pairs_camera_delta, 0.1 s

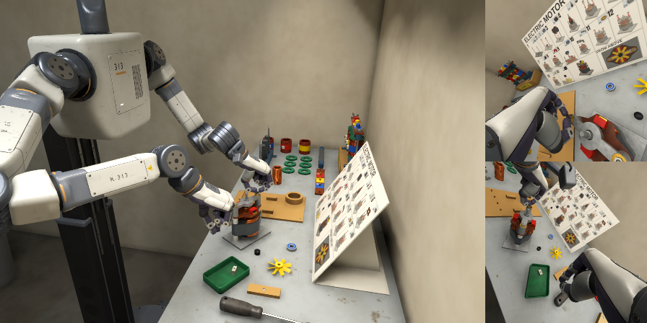R -62 163 809, -1 92 39, 96 -10 27, 0, tips 13 38 123, 19 48 125, 7 44 68, -10 41 61, -21 40 55. L 48 99 1054, -1 89 45, -97 10 -22, 0, tips 18 -36 106, 19 -55 108, 7 -45 63, -10 -42 56, -22 -42 51. Base. Camera 644, -1 -92 -39

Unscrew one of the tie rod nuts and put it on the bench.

R: position x=-1 y=+0 z=+0 thumb thumb_x=+2 thumb_y=+4 thumb_z=-1 index index_x=+0 index_y=+3 index_z=+0 middle middle_x=+0 middle_y=+0 middle_z=+0 ring ring_x=+0 ring_y=+0 ring_z=+0 little little_x=+0 little_y=+0 little_z=+0 | L: position x=-1 y=-2 z=-1 grip=+1 thumb thumb_x=+0 thumb_y=-6 thumb_z=-2 index index_x=+1 index_y=+6 index_z=-3 middle middle_x=+0 middle_y=-1 middle_z=+0 ring ring_x=+0 ring_y=-1 ring_z=+0 little little_x=+0 little_y=+0 little_z=+0 | base forward=+0 left=+0 turn_left=+0.0
